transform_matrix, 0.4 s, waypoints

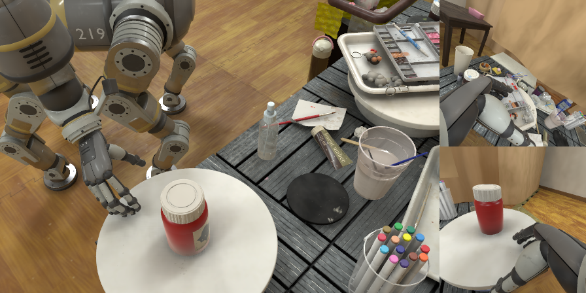R 192 -467 91, 61 1 -79, 2 -100 1, 81, tips 12 -9 104, 17 87 105, 3 88 106, -14 86 103, -24 87 87. L 614 71 306, -19 -90 -38, -98 13 18, 81, tips 13 10 103, 18 -89 104, 3 -89 105, -11 -90 102, -24 -88 86. Camera 353 -876 643, -3 67 -75, 100 1 -2
right matrix: 0.789 0.022 0.614 0.192 0.022 -1.000 0.008 -0.467 0.614 0.007 -0.789 0.091; gripper: 0.081; thumb: 0.012 -0.009 0.104; index: 0.017 0.087 0.105; middle: 0.003 0.088 0.106; ring: -0.014 0.086 0.103; little: -0.024 0.087 0.087
left matrix: 0.116 -0.975 -0.188 0.614 -0.408 0.126 -0.904 0.071 0.906 0.181 -0.383 0.306; gripper: 0.081; thumb: 0.013 0.010 0.103; index: 0.018 -0.089 0.104; middle: 0.003 -0.089 0.105; ring: -0.011 -0.090 0.102; little: -0.024 -0.088 0.086

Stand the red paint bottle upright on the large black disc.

right matrix: 0.779 -0.134 0.613 0.205 -0.104 -0.991 -0.085 -0.486 0.618 0.002 -0.786 0.158; thumb: 0.012 -0.010 0.103; index: 0.017 0.089 0.105; middle: 0.003 0.089 0.106; ring: -0.013 0.090 0.102; little: -0.024 0.088 0.086
left matrix: 0.115 -0.975 -0.188 0.614 -0.408 0.126 -0.904 0.071 0.906 0.181 -0.383 0.306
